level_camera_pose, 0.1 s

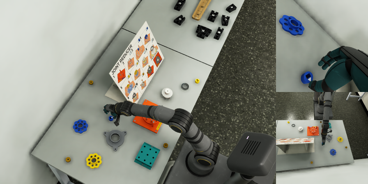R -83 1543 755, 0 100 1, -79 0 61, 38, tips 12 14 104, 17 64 105, 4 65 105. Base. Camera 1598, 4 86 51, 100 -4 0
R479886439500600501421500561038t500500500i500500500m500500500 B500500500

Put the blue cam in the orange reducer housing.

hold
